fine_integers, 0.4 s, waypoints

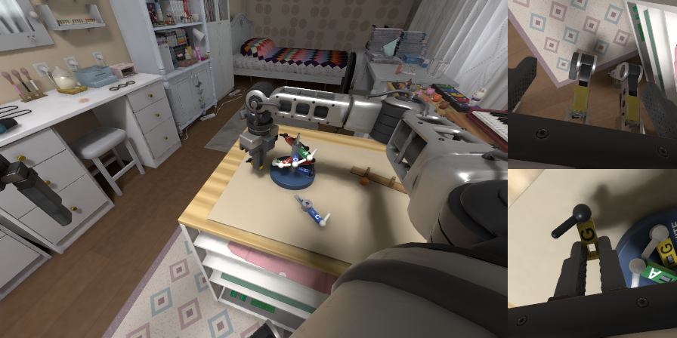R 472 -316 66, 1 -1 -100, 19 -98 1, 14. L 378 142 228, 0 0 -100, 0 -100 0, 110. Base. Head -34 41. Camera 109 -48 442, 62 -43 -66, -57 -82 0
47233,-31627,6572,31199,2960,108,1442,37774,14182,22837,31409,12,2,11000,0,0,0,-6021,7215

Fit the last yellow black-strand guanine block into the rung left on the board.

38191,-30647,6719,31418,-674,120,934,37769,14175,22838,31410,11,6,11000,4,6,0,-6000,7216
